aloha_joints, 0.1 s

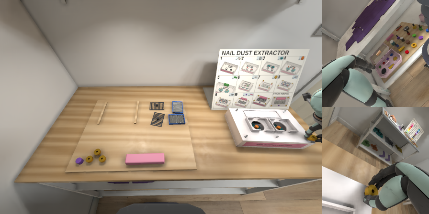R joints 74 101 -85 99 106 -107 167, 396 -591 880, 1 0 -100, -40 -92 -1, 17, tips 13 24 104, 20 53 105, 5 54 105. L joints -37 25 -17 82 39 9 -22, 70 331 469, 0 0 -100, -100 0 0, 81, tips 13 10 103, 18 -89 104, 3 -89 105. Torso joints 193. Base. Head 0 38. Camera 175 -1 1310, 66 0 -75, 0 -100 0
[-0.648, 0.435, -0.295, 1.430, 0.687, 0.155, -0.387, 1.00, 0.013, 0.010, 0.103, 0.018, -0.089, 0.104, 0.003, -0.089, 0.105, 1.285, 1.769, -1.478, 1.725, 1.852, -1.862, 2.912, 0.21, 0.013, 0.024, 0.104, 0.020, 0.053, 0.105, 0.005, 0.054, 0.105, 0.193, 0.000, 0.000, 0.000, 0.000, 0.662]

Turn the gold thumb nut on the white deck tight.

[-0.648, 0.436, -0.297, 1.429, 0.687, 0.157, -0.387, 1.00, 0.013, 0.010, 0.103, 0.018, -0.089, 0.104, 0.003, -0.089, 0.105, 1.297, 1.746, -1.482, 1.693, 1.914, -1.923, 2.985, 0.03, 0.014, 0.035, 0.101, 0.019, 0.048, 0.104, 0.005, 0.047, 0.102, 0.193, 0.000, 0.000, 0.000, 0.000, 0.662]
